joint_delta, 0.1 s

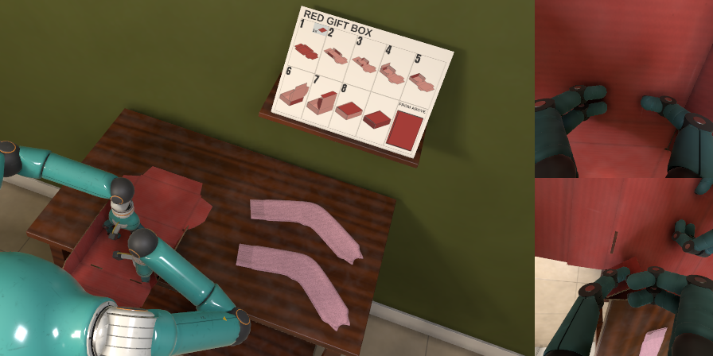R joints 55 44 -38 138 50 -110 58, 372 -120 54, 23 10 -97, 91 33 25, 0, tips 0 0 146, 12 11 108, -12 12 108. L joints 99 34 -84 91 81 -76 -9, 474 1 2, 1 -1 -100, -2 100 -1, 41, tips 0 30 129, 12 -29 131, -12 -28 130. Torso joints 418. Base. Camera -387 -546 1455, 66 12 -74, 32 -94 13

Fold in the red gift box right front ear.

R471459536500472461455500t500500499i500501500m500501500 L496496495494496502500505t500502501i500494503m500500500 B500500500
